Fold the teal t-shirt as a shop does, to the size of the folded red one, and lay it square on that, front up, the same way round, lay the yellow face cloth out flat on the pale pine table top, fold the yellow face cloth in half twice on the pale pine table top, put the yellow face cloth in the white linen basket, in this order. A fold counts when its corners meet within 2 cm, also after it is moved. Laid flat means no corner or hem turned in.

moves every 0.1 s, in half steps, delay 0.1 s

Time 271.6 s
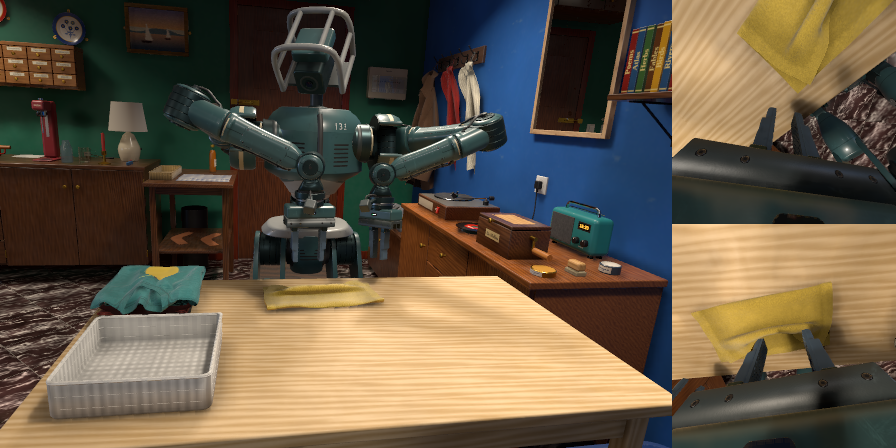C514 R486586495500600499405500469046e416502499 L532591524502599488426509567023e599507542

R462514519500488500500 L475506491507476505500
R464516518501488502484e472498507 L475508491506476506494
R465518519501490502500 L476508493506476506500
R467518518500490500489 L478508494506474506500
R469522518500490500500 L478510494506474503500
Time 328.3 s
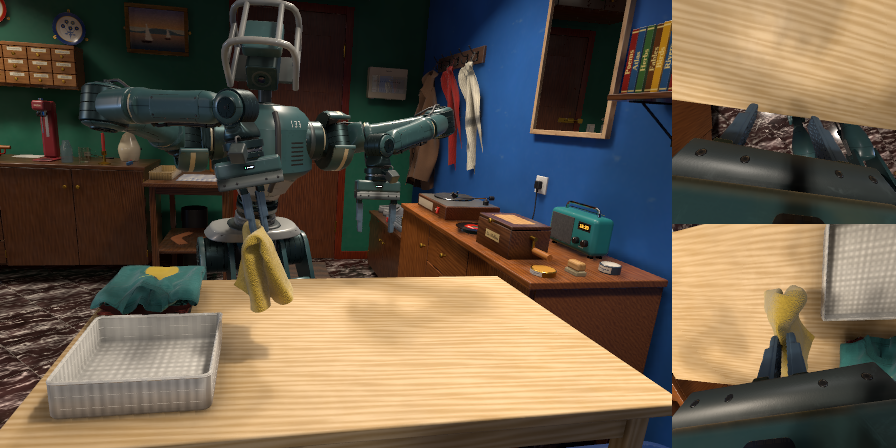C514 R469556440519598496407517468010e388504470 L530572524502599486401500488070e577502587

hold
hold
hold
hold
hold
hold
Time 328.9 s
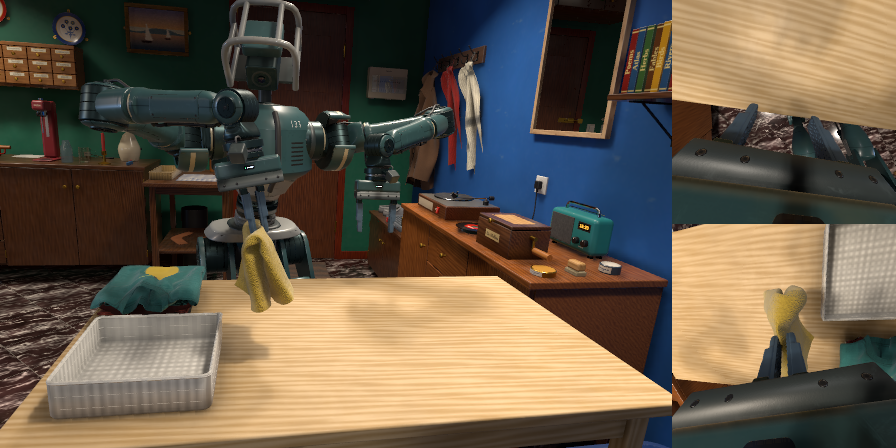C514 R469556440519598496407517468010e388504470 L530572524502599486401500488070e577502587

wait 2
R501502497
R501506493501500497500
R501508490501502497500
R501510486501502497500
R503514485501502497500
R504516482500504496500
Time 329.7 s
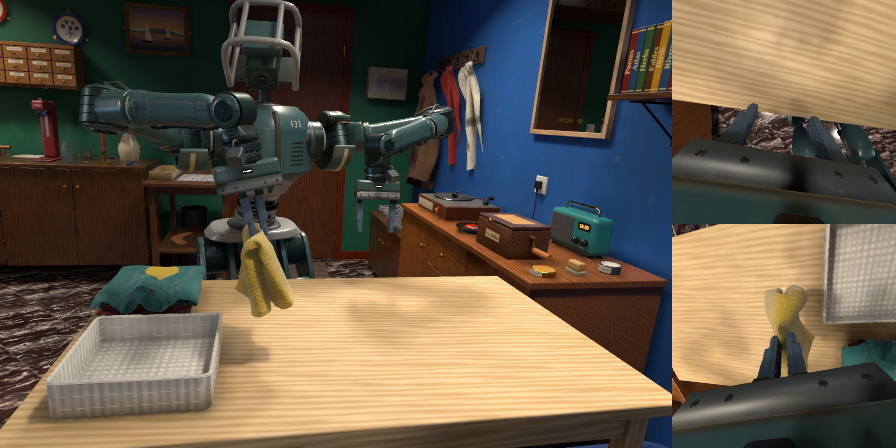C514 R469558438521598496407519470010e389505469 L530572524502599486401500488070e577502587

R504518479501504493500
R503520476501504493500
R503524473502506492500
R504524475502506492500
R503524477502506492500
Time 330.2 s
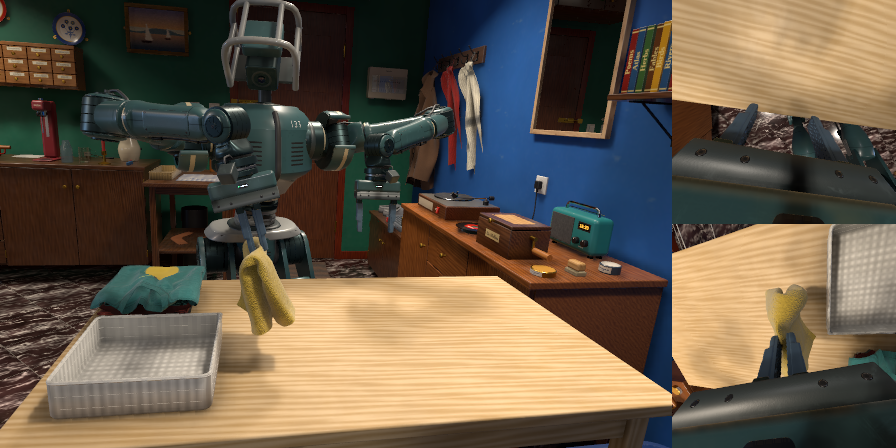C514 R471564431527596497407525475009e389510468 L530572524502599486401500488070e577502587

R501522477502506492500
R499522478502504492500
R495524475503504489500
R491524475505504488500
R486524478505504488500
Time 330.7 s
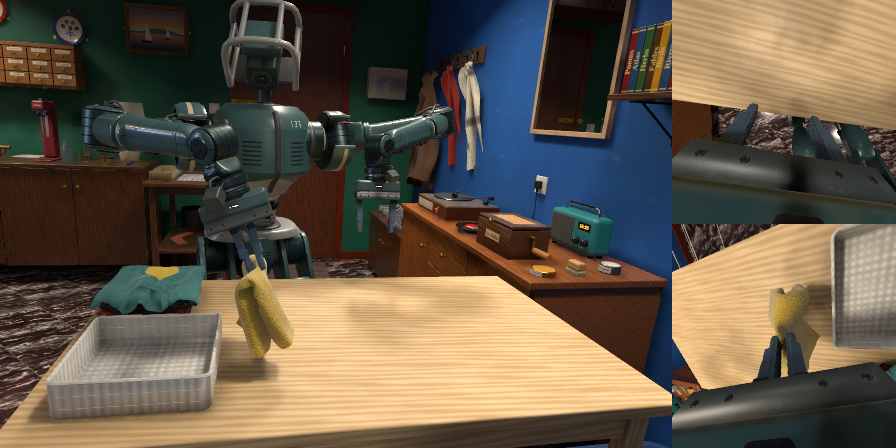C514 R471570425534594498408533479009e389514468 L530572524502599486401500488070e577502587

R482522480505504488500
R478520485505504488500
R476516490503502489500
R473512492503500489500
R469508494502500487500
